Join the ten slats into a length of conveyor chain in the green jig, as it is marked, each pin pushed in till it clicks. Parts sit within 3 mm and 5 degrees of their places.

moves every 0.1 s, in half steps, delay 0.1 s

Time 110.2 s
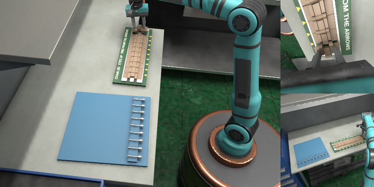C547 R512715568517599499402517509040

R504506498
R506506497
R506504497500500502500
R506504497500500504500
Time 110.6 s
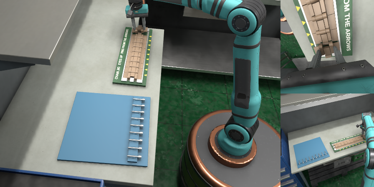C547 R512716568518598498402518508040

R504506498501500510500
R504508500501500516500
R504510500502500520500
R504510498502500522500
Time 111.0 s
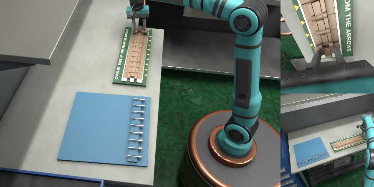C547 R512718568514599499401514508040

R502510498502500518500
R502510498501500514500
R500508500501500510500
R502508500503500508500
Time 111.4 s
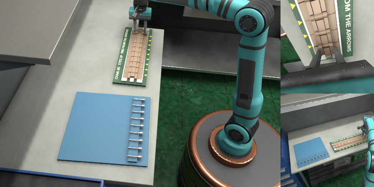C547 R512720568504600499400504508040

hold
hold
hold
hold
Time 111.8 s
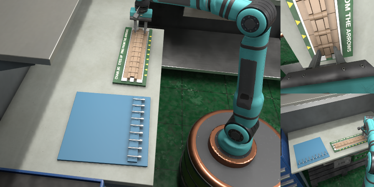C547 R512721568500600500400500508040

R502498498500500500514
hold
hold
hold
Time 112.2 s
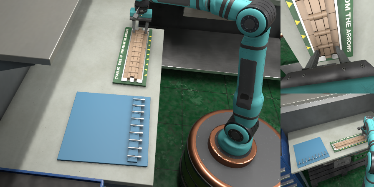C547 R512721568500600500400500508054

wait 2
R502480498
R501466494
R504454474
R506456451500500500469
R507468439500494500500
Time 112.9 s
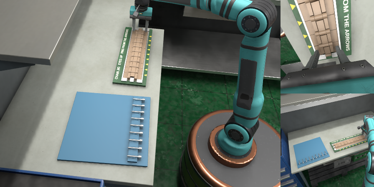C547 R512717567500600500400500508054

R505480439500484500500
R504488446500474500500
R505494446500464500500
R507496432500460500500
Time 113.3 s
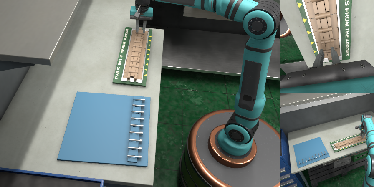C547 R513714558500600500400500502023

R508496410500456500500
R508496388500454502500
R508496376498452502500
R509496369498450502500
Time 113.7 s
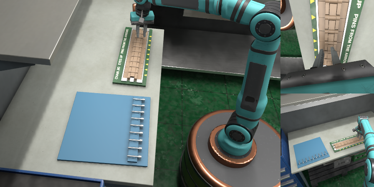C547 R514713546500600500402500480023

R510498366498448499500
R510496364500448500500
R510498362500448500500
R511496363499448502500
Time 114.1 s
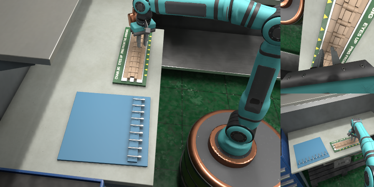C547 R515713526500600500411500454023

R509498364499448502500
R509498364497448500500
R509498364498450499500
R512496364499450499500
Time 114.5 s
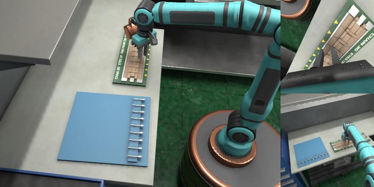C547 R516713505500600500428500431023

R510496365500448500500
R510496364498448501500
R510498365498448501500
R508498370498450501500
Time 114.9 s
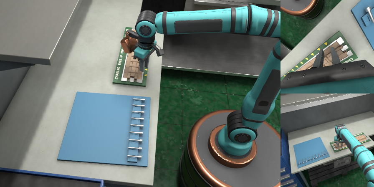C547 R517713484500600501450501414023

R507498378498454501500
R506496403498456501500
R506498429498458501500
R505498449498458501500
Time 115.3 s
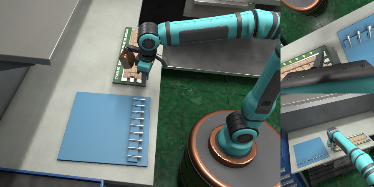C547 R518713465500600501474501403023

R504498458498460500500
R504500447498472500500
R506504433
R504512430500494500500
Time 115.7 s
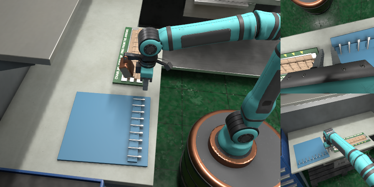C547 R519713457500600500495500400023

R506516438
R505514460
R503508478
hold
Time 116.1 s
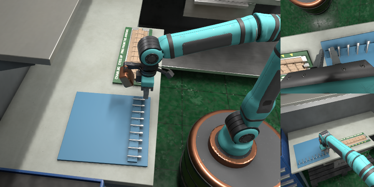C547 R519716447500600500498500400023

hold
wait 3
R502498502
R502498504
hold
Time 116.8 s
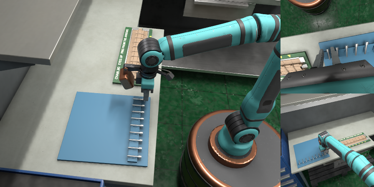C547 R519716446500600500498500400023

hold
hold
hold
R500510498500504500500
R500520498500506500500
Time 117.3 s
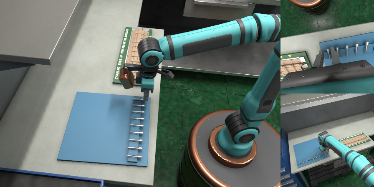C547 R519716446500600500497500400023

R498530498
R500530498
hold
R502510500
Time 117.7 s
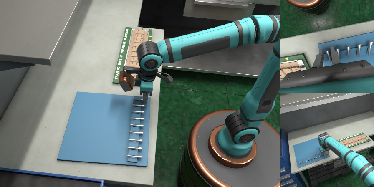C547 R519721446500600500495500400023

hold
hold
R502500500500500500477
hold
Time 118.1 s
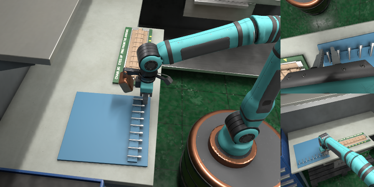C547 R519722446500600500495500400021

hold
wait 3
R502484500
R502470504
R507458522
